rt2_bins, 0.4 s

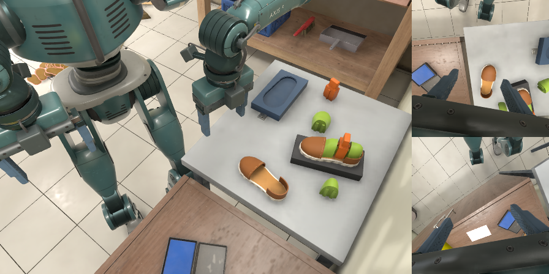R 318 -152 242, 0 0 -100, 0 100 0, 110. L 360 167 183, 0 0 -100, -6 100 0, 81. Base. Camera 715 -63 675, -54 28 -79, 52 85 -5

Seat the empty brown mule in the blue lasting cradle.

0 128 128 128 128 128 128 0 160 155 64 128 128 143 67 128 128 128
